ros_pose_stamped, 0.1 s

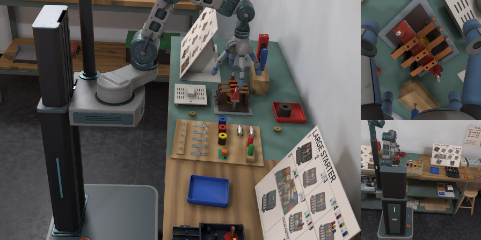R 551 89 153, -1 0 -100, -8 100 1, 160, tips 0 -94 158, 94 0 157, 0 94 158, -94 0 158. Base. Camera 216 -1570 1017, 6 83 -55, 100 -3 6
pose: {position: {x: 0.5512, y: 0.0895, z: 0.1535}, orientation: {x: 0.042, y: -0.999, z: -0.003, w: 0.004}}
gripper: {position: 0.1604}
thumb: {thumb_x: 0.0000, thumb_y: -0.0937, thumb_z: 0.1578}
index: {index_x: 0.0938, index_y: 0.0000, index_z: 0.1573}
middle: {middle_x: 0.0000, middle_y: 0.0936, middle_z: 0.1578}
ring: {ring_x: -0.0938, ring_y: 0.0000, ring_z: 0.1577}
base: {forward: 0.0000, left: 0.0000, turn_left: 0.000}

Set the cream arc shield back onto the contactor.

pose: {position: {x: 0.5428, y: 0.0907, z: 0.1534}, orientation: {x: 0.051, y: -0.999, z: -0.002, w: 0.004}}
gripper: {position: 0.1461}
thumb: {thumb_x: 0.0000, thumb_y: -0.0817, thumb_z: 0.1578}
index: {index_x: 0.0819, index_y: 0.0000, index_z: 0.1573}
middle: {middle_x: 0.0000, middle_y: 0.0816, middle_z: 0.1578}
ring: {ring_x: -0.0817, ring_y: 0.0000, ring_z: 0.1577}
base: {forward: 0.0001, left: 0.0000, turn_left: 0.000}
